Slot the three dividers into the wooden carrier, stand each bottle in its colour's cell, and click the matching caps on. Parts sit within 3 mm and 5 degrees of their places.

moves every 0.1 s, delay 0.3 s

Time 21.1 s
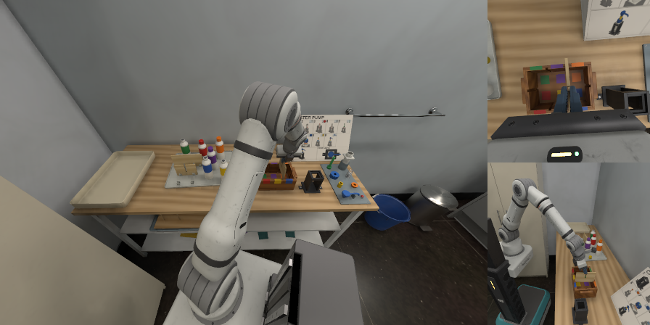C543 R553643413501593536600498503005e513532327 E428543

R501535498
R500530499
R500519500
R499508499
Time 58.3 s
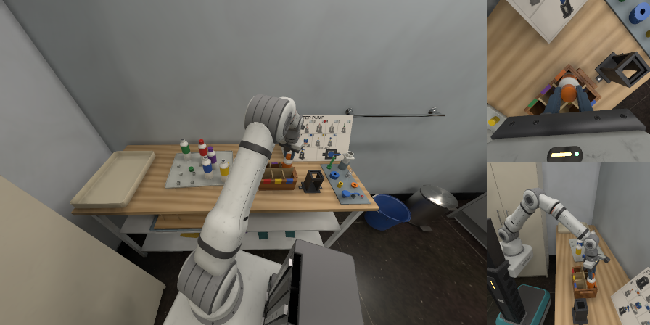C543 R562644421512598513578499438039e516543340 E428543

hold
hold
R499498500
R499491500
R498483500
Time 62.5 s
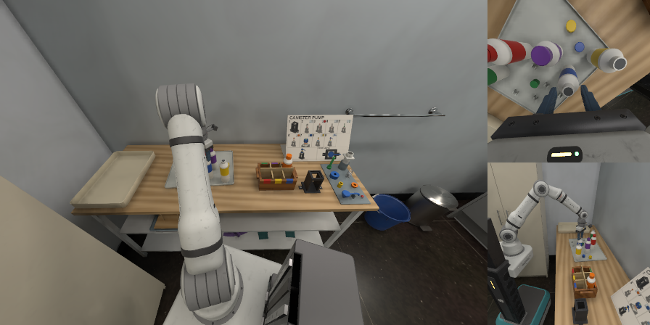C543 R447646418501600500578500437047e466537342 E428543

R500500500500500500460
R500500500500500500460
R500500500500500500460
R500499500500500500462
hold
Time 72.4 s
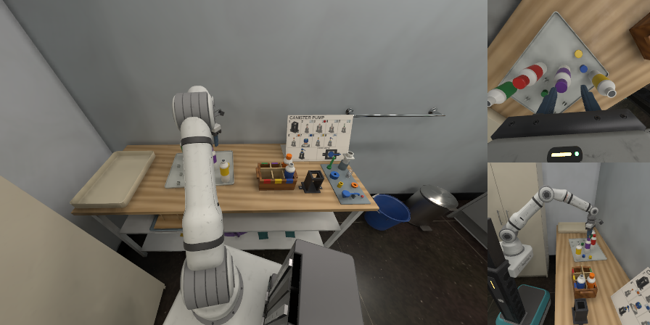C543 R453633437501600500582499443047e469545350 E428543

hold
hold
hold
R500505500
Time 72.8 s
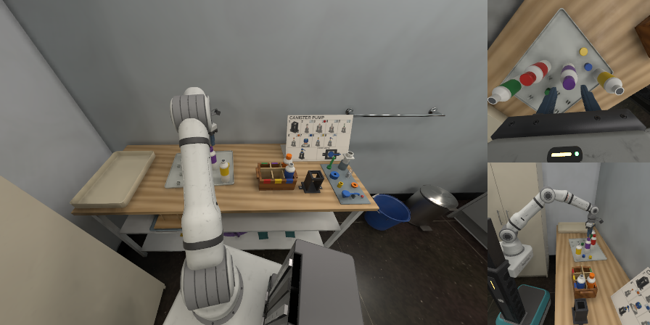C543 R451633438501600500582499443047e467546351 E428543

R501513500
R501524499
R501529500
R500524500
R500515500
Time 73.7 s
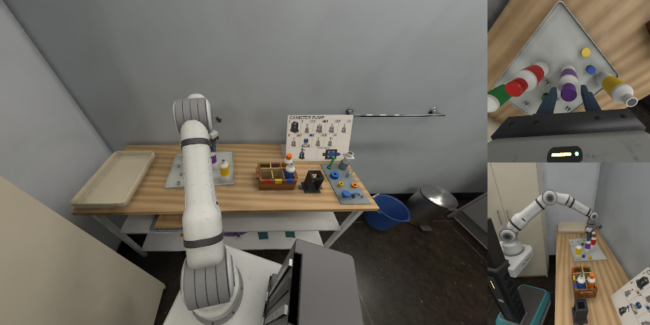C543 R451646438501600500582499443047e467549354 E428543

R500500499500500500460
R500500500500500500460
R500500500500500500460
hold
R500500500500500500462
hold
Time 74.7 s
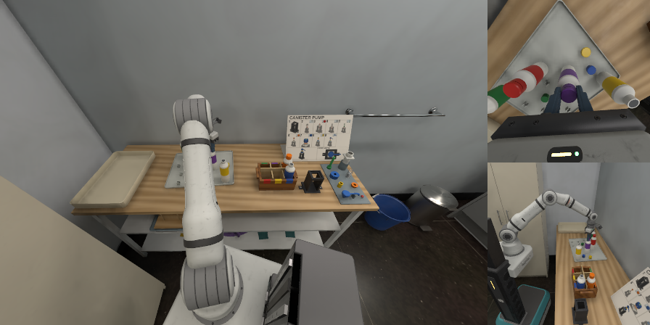C543 R451646438501600500582499443028e467549354 E428543

R535476493
R548476490
R554478489
R556481488
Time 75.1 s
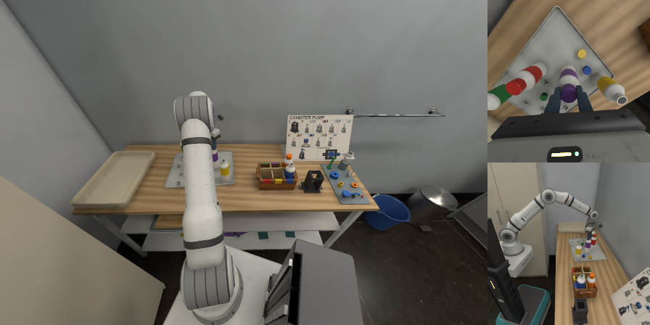C543 R461637436501600500582500443028e471545350 E428543

R557482488
R557484488500500500500
R557484489
R557485489
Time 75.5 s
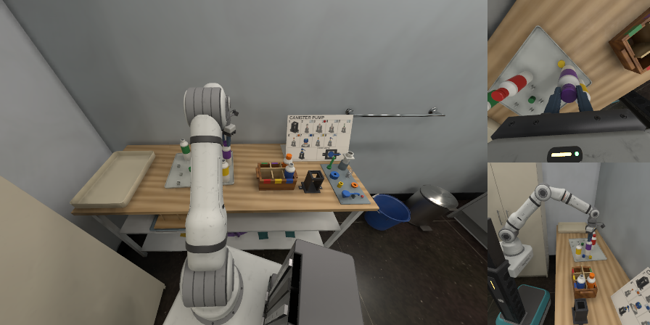C543 R481630432501600500582500443028e481538345 E428543

R557485489
R557486489
R557486489
R557486488
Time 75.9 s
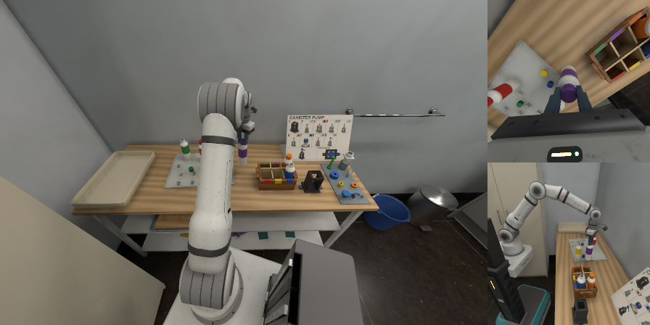C543 R504624428500600500582500443028e491535340 E428543

R558486488
R557488489
R554491490
R541495492
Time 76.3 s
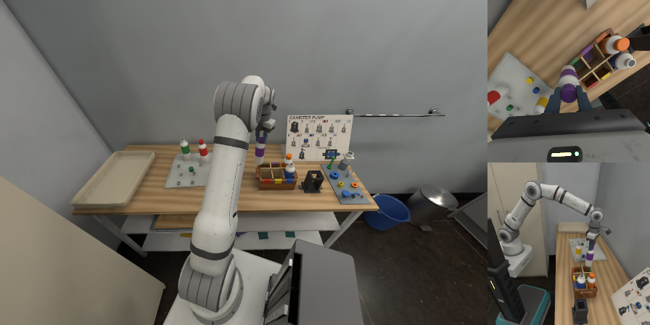C543 R531618423500600500582500443028e501535337 E428543

R528499495
R513501498
R504501499
hold
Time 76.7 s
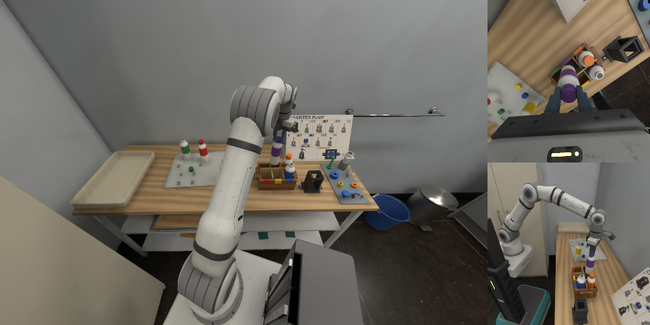C543 R545616420500600500582500443028e508537337 E428543

hold
hold
hold
R498503499
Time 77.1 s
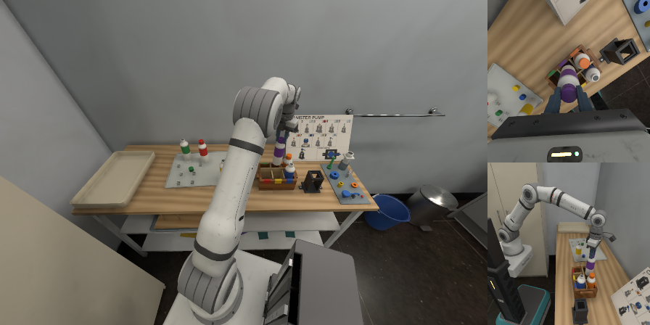C543 R547617420501600500582499443028e509537337 E428543

R496508499
R497516499
R499523500
R500534500
R500542500
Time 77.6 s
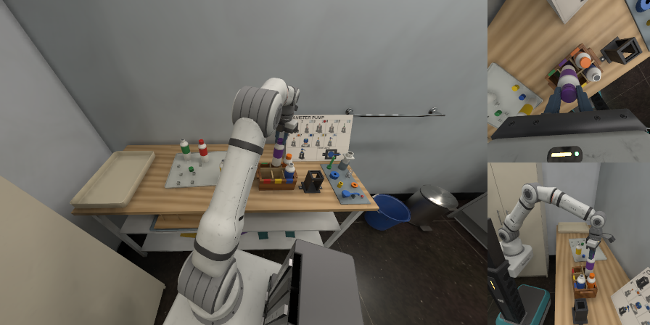C543 R546621420501600500582499443028e509537337 E428543

R500545500500500499500
R500540500
R500528500
R500516500
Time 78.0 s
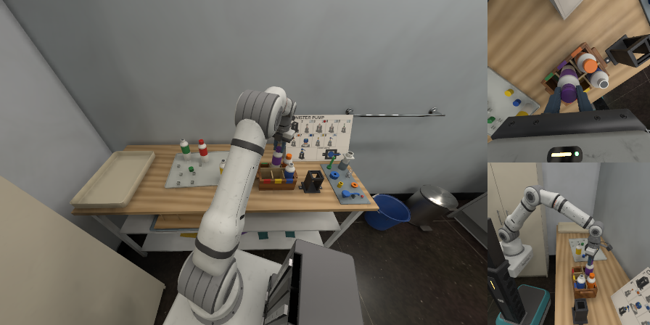C543 R546636420501600500582499443028e510541341 E428543

R500506500
hold
hold
R500500500500500500518
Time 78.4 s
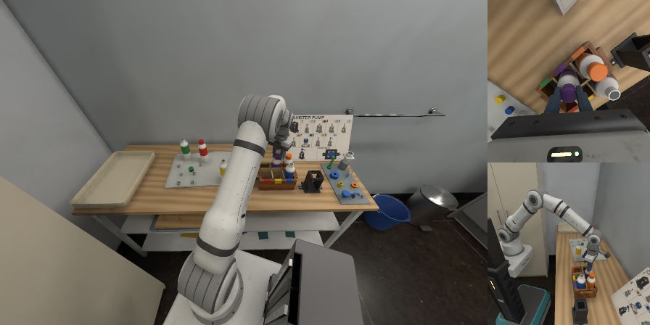C543 R546644420501600500582499443028e511544343 E428543

hold
hold
hold
hold
hold
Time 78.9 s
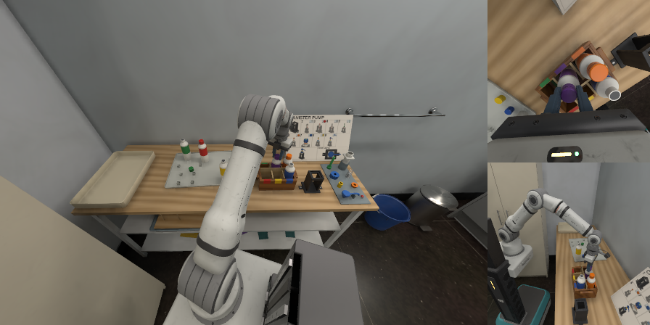C543 R546644420502600500582499443038e511544343 E428543

hold
R500499500
R500495500
R500488500
R497482500
R491478499
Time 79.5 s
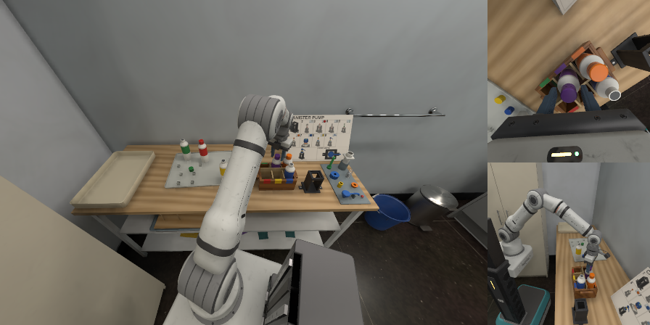C543 R546644420502600500582499443046e511543343 E428543

R478482498
R463489497500498500500
R450496496500497501500
R445498495500497501500
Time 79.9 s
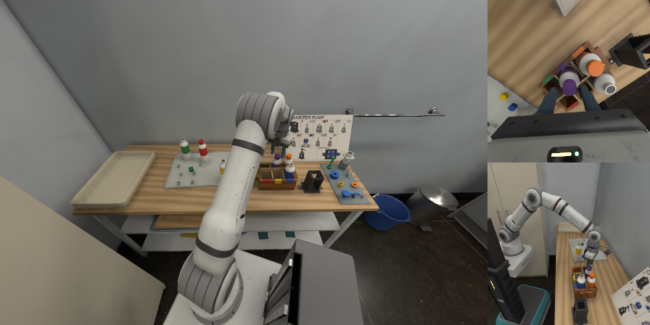C543 R543636420502600500582499443046e508540340 E428543

R444499495500497500500
R445500495500497500500
R445500495500496500500
R445500495500496501500
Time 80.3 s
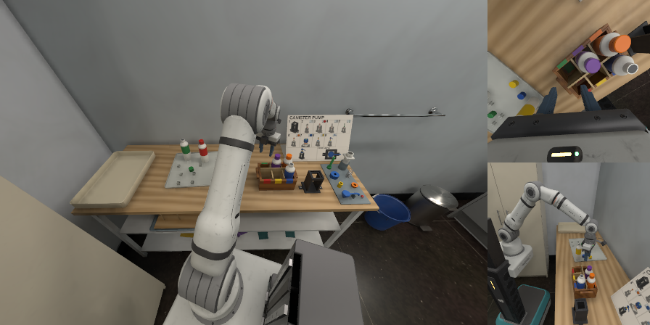C543 R524635418501600500584499446046e498534336 E428543

R444500495499497501500
R444500495499497501500
R446500496500497501500
R448500495500497501500
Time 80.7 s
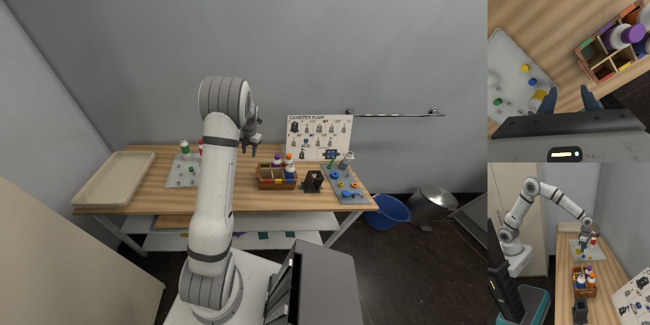C543 R501635415501600501587499451046e488530334 E428543

R455499496500498500500
R467500497
R482500499
R493500500500499501500
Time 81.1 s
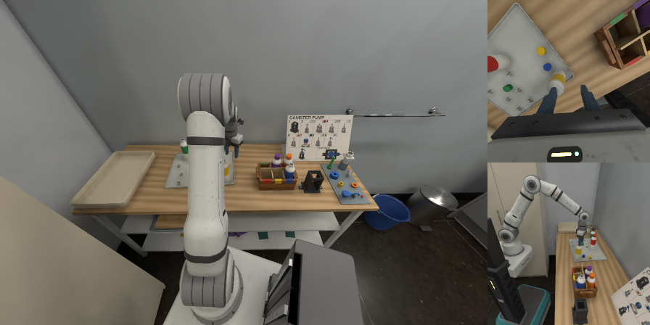C543 R479635413501600500589500454046e479529332 E428543

R499500500
hold
hold
hold
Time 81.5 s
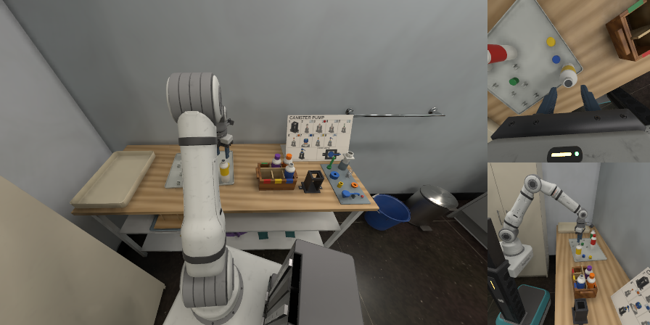C543 R472635413501600500590500455046e477529332 E428543

R500506500
R500513501
R500523501
R500528501
R500525500
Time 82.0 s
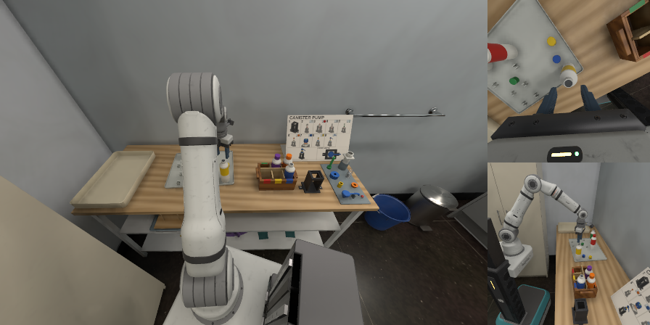C543 R472636413500600500590500455046e478529333 E428543

R500515500
R500507500
hold
hold
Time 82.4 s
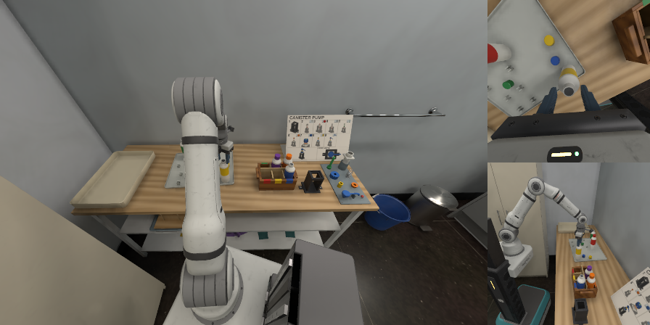C543 R472646413500600500590500455046e477532337 E428543

R500499500
hold
hold
R500500500500501500460
R500500500500501500460
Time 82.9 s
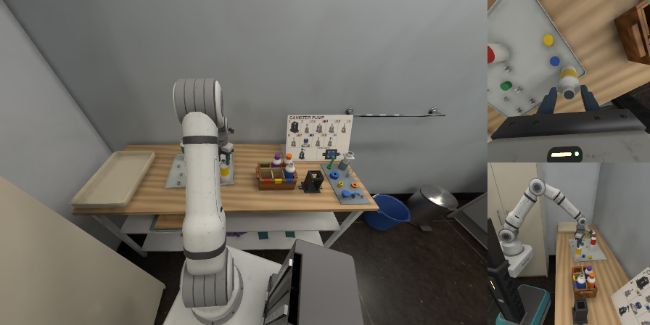C543 R472647413500600500590500455046e477533338 E428543

R500500500500500500460
hold
R500500500500500500463
hold
hold
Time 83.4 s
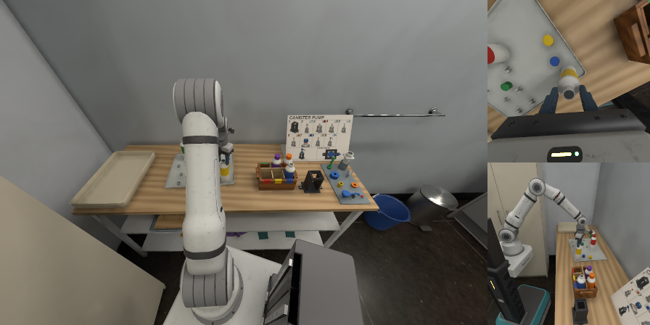C543 R472647413500600500589500455028e477533338 E428543

hold
R500498500
R501490500
R509479499
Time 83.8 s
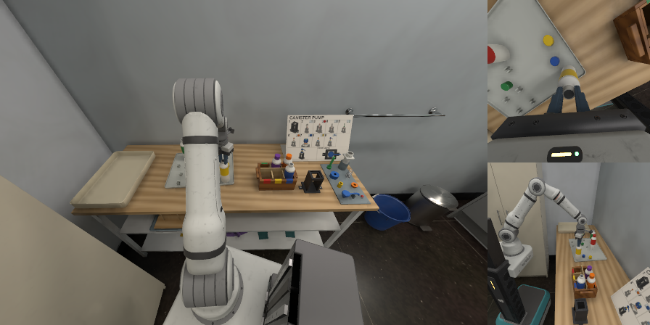C543 R472647413500600500589500455021e477533338 E428543

R522468497
R536464495
R543464494
R547466494
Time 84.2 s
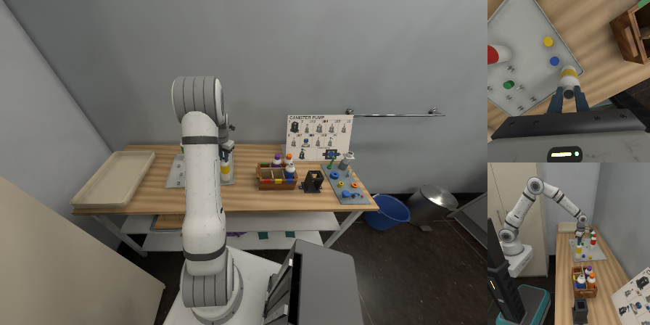C543 R476639412500600500589500455021e479530334 E428543

R548468494
R550470494
R551472494
R552475494
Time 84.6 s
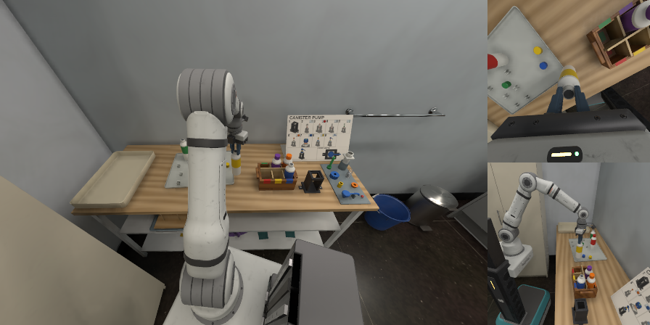C543 R495625410500600500589500455021e486525327 E428543

R554478493
R555483493
R556489493
R556497493
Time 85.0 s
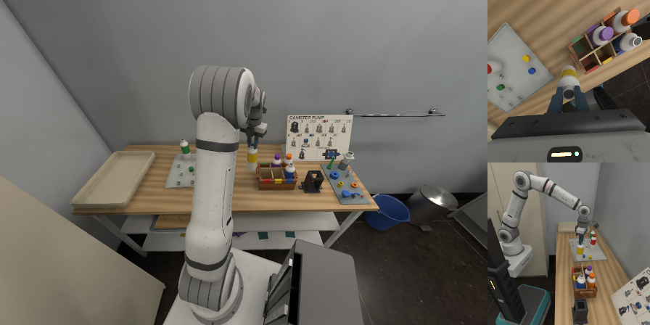C543 R516615408500600500589500455021e494524323 E428543

R555505493
R544512495
R527516497
R511514499
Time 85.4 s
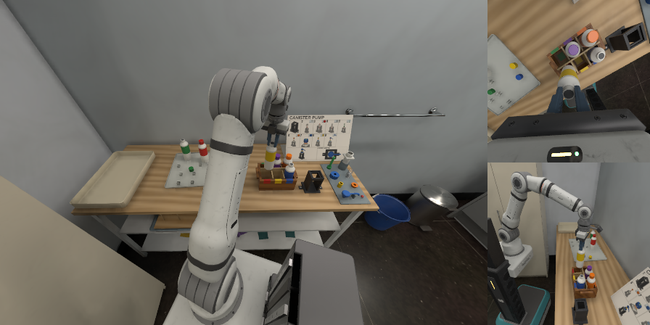C543 R539613405500600500589500455021e503526324 E428543

hold
hold
hold
hold
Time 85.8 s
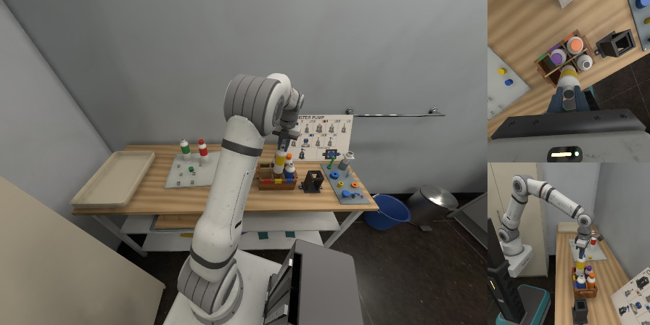C543 R546618404501600500589499455021e506529326 E428543

R500500500
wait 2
R500504500
R500510501
R500519501
R500526500
R500535500
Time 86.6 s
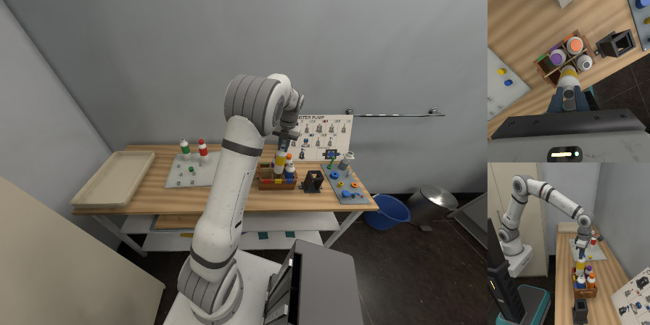C543 R546619405501600500589499455021e507529326 E428543

R500542500
R500543500
R500538500
R500525500
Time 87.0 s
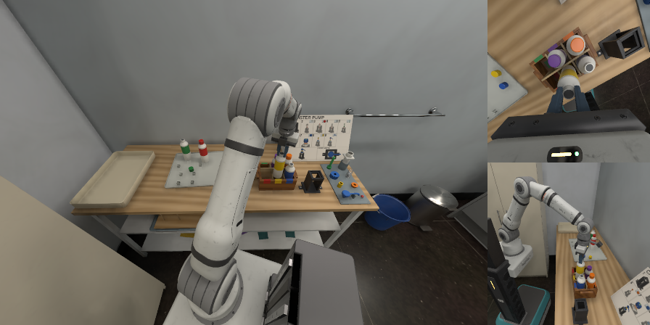C543 R546631405501600500589499455021e509532330 E428543

R500514500
R500505500
hold
R500502500500500500500
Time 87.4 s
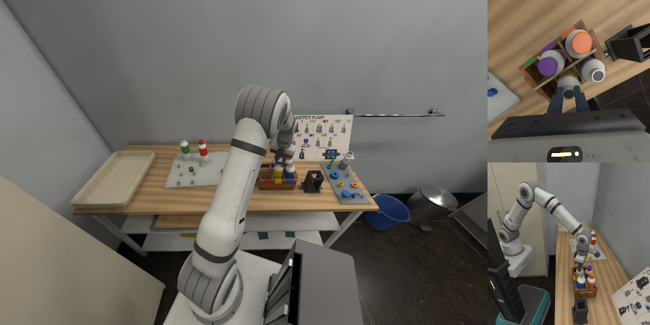C543 R546644405501600500589499455021e511536334 E428543

hold
R500500500
hold
hold
hold
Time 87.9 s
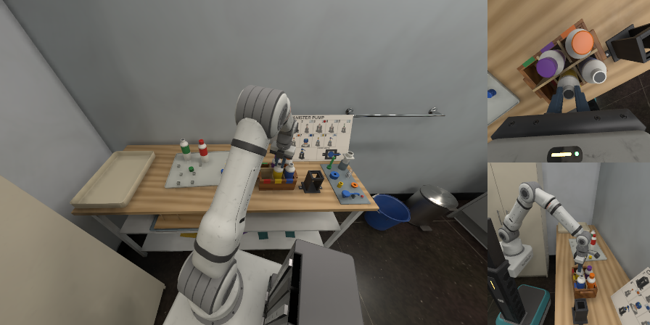C543 R546645405501600500589499455021e511536334 E428543

R500500500500500500525
hold
R500501500
hold
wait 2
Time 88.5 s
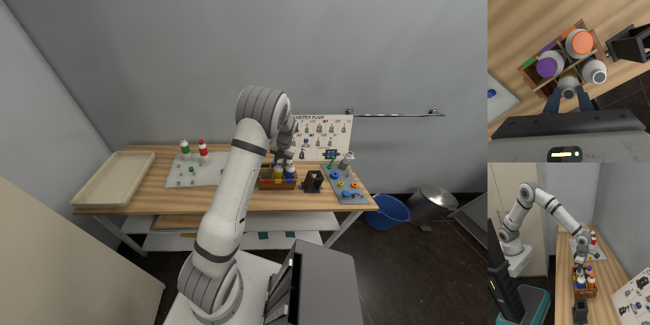C543 R546645405501600500589499455041e511536334 E428543

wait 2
R500499500
R499493500
R499486500
R492482503
R483482508
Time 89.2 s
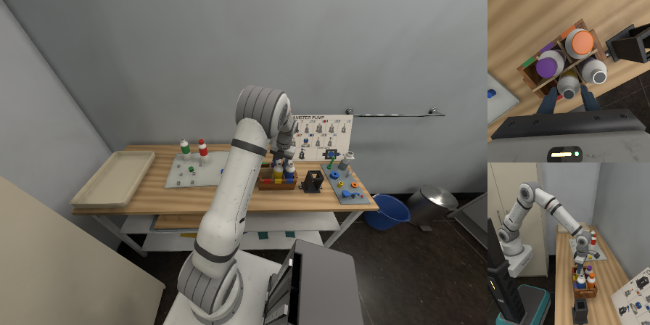C543 R546643405501600500589499455046e511535334 E428543

R468486514
R457490520
R450494523501500500500
R449495524
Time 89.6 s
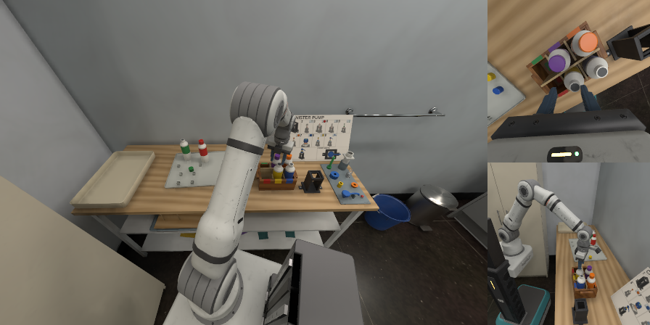C543 R537637409501600500589499455046e506533333 E428543

R448496523502500499500
R449497523
R448498524
R449498524501500500500
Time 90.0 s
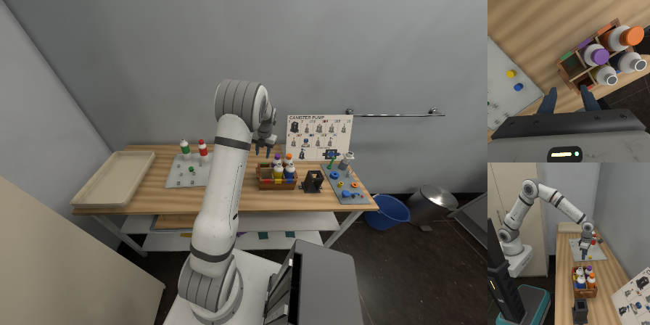C543 R519635417502600502589499455046e497533336 E428543

R449498524
R449498523502500500500
R449498523
R449499524502500499500
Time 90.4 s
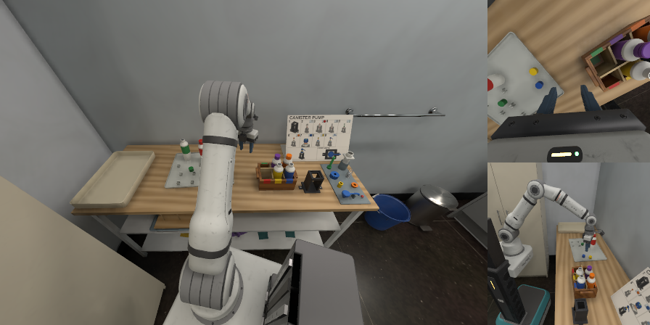C543 R495634427503600503589499455046e488535340 E428543

R448499524
R448499524
R449499524501499500500
R449499524502499500500
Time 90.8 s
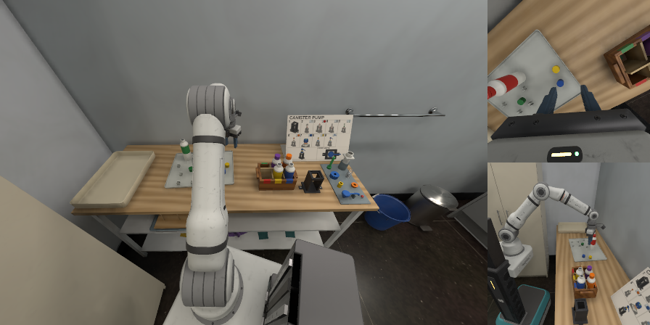C543 R476634436504600505589499455046e479540346 E428543

R449499523502500500500
R449499523
R450500523501500500500
R452500523
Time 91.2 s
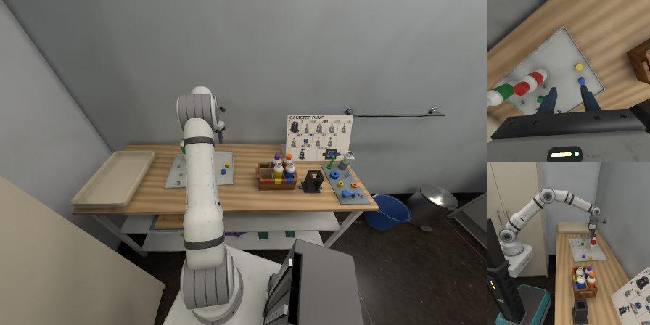C543 R455633445504600507589500455046e469548353 E428543

R461500518501500500500
R474500512
R487500506
hold
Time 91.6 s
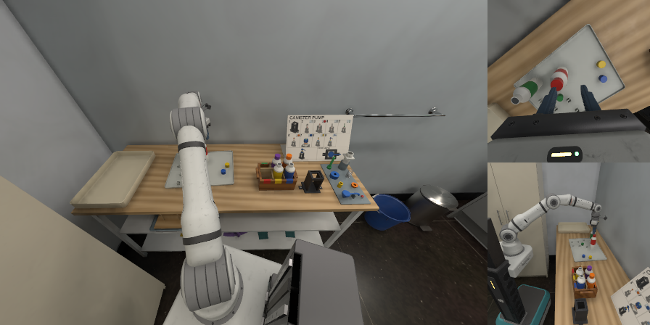C543 R436633453505600508589499455046e459561360 E428543

hold
hold
R500499500
hold
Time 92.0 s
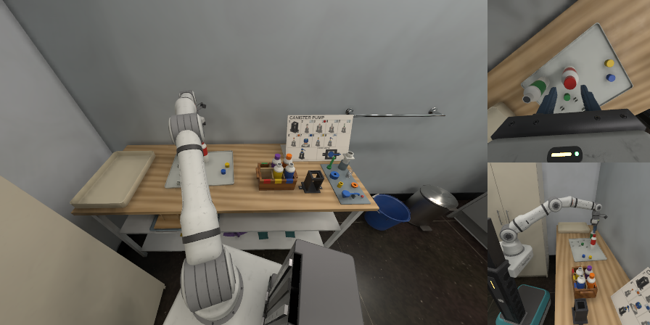C543 R433633455504600508589500455046e457564361 E428543

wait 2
R501506500
R502514500
R503524501
R503529502
R502524501
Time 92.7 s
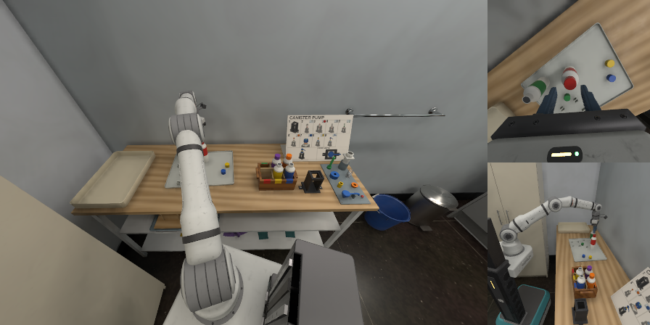C543 R433635455504600508589500455046e457564361 E428543

R501515501
R500506500
hold
hold
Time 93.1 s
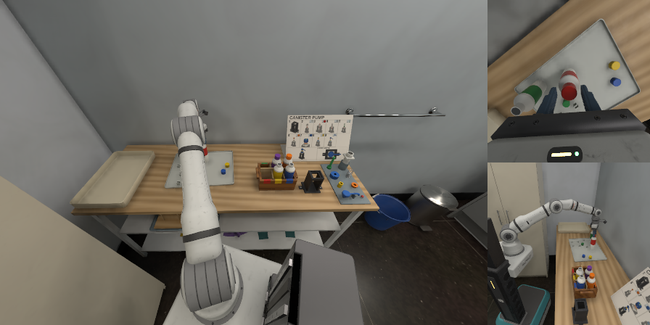C543 R434645455504600508589500455046e457567363 E428543

hold
R500499500500500500460
R500500500500500500460
R500500500500500500460
R500500500500500500460
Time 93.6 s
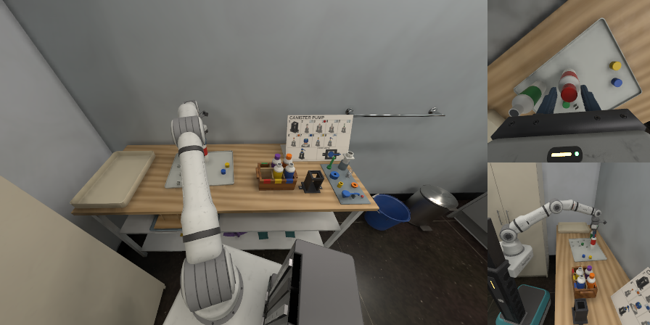C543 R434645455504600508589500455046e457567363 E428543

hold
hold
R500499500
R500494500
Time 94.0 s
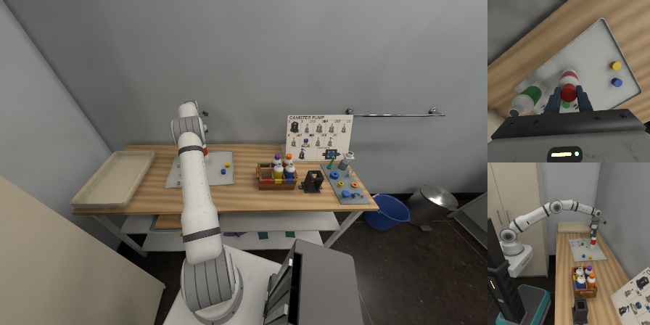C543 R434646455504600508589500455028e457567363 E428543

R502488499
R510478494
R521471487
R534470480
R542476475
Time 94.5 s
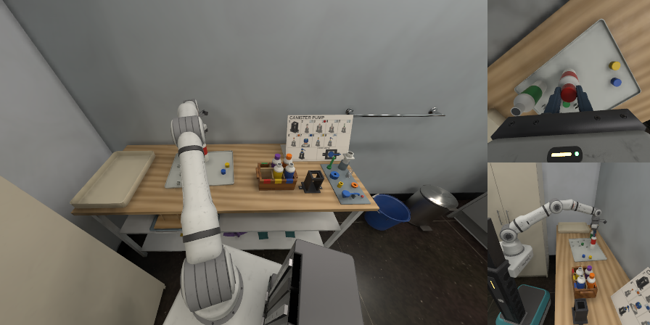C543 R434643455504600508589500455028e458565362 E428543

R547481473
R547481472
R547481472
R547481472
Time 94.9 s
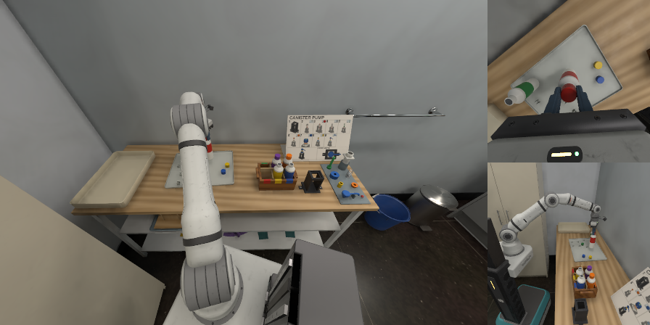C543 R448632447504600509589500455028e467548352 E428543

R548482473
R547481473
R547481473
R547482472
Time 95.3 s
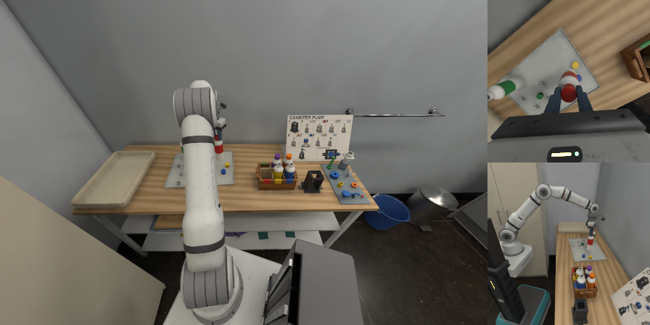C543 R470623435504600508589500455028e476536341 E428543

R548486472
R548490472
R549494472
R549497472
